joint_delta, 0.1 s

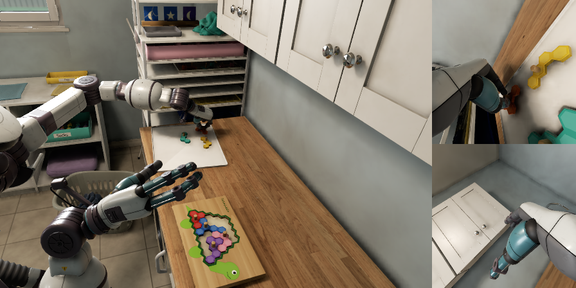R joints 75 26 4 141 13 -65 95, 666 -254 410, 78 60 19, 49 -77 42, 119, tips 21 -14 152, 30 130 154, 6 130 155. L joints 140 67 -103 90 52 -64 26, 862 595 41, 6 48 -87, -100 -2 -8, 0, tips 21 -44 153, 24 -72 154, 9 -54 89. Torso joints 292. Camera 653 -773 803, 17 83 -53, 98 -17 5

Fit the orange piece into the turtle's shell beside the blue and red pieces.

R500500501500501500500500t500500500i500500500 L509494510505504474502500t501492497i501508497m500500496
